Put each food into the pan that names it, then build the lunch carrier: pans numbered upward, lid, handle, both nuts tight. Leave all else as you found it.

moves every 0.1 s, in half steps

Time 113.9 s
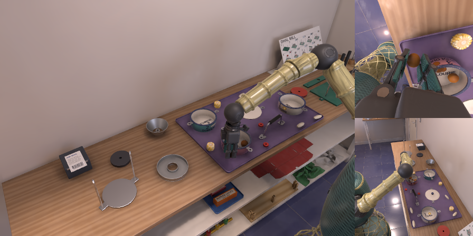C541 R555749479500600492494508600031e658655532

R554464593508474501500e574494548
R558490599508472501500e575506552
R553502591508474501490e566510547
R537506568506480500500e548510532
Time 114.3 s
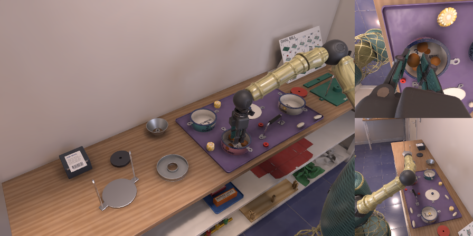C541 R568745501500600498473501596029e674655542

R525506545504486499510e531506520
R512504521e514504509
hold
R501500498501500498490
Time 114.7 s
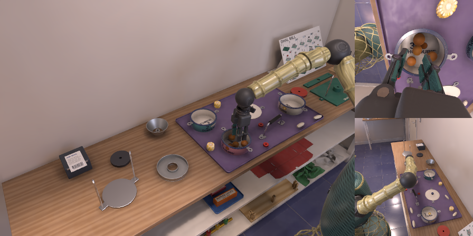C541 R570745505500600500469500595041e678656545

hold
hold
hold
hold
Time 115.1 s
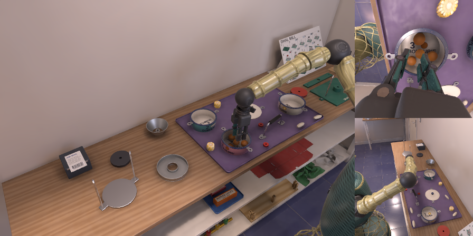C541 R570745505501600500469500595031e678656545

hold
hold
hold
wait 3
R506484502502502501500
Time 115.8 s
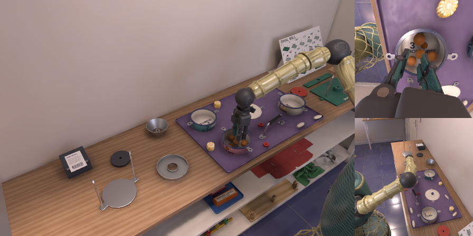C541 R570745505500600500469500595031e678656545

R517470506502506501500
R546464519500518500500
R575472535500530500540e585482517
R597484545500538500540e605486522
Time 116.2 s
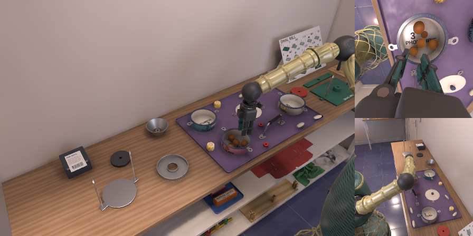C541 R577740508500600500479500598031e690652546

R610496549500540500540e616488520
R612498550500542500500e620492515
R612500550501544498500e619496512
R614502551499544497500e620502508
